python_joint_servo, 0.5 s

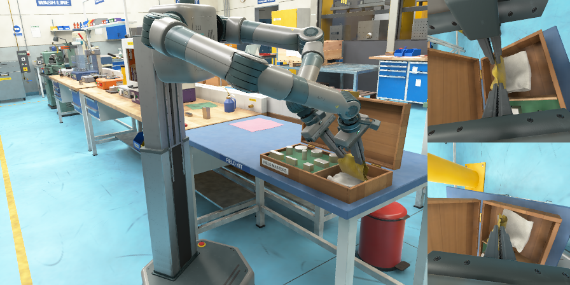R joints 73 22 -100 67 102 -41 -116, 742 -32 115, 16 51 -84, -43 -73 -53, 4. L joints 83 2 -124 88 -133 77 -110, 674 12 113, 57 24 -79, -43 -73 -53, 2. Torso joints 918. Base. Camera 853 -1296 566, -46 84 -30, 88 47 -5
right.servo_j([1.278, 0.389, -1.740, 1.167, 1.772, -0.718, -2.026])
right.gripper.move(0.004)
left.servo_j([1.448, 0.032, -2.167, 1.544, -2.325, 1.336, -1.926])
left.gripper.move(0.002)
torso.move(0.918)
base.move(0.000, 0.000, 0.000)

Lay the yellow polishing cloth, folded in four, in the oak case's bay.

right.servo_j([1.261, 0.411, -1.739, 1.183, 1.763, -0.704, -2.035])
right.gripper.move(0.000)
left.servo_j([1.427, 0.006, -2.172, 1.523, -2.332, 1.342, -1.913])
left.gripper.move(0.000)
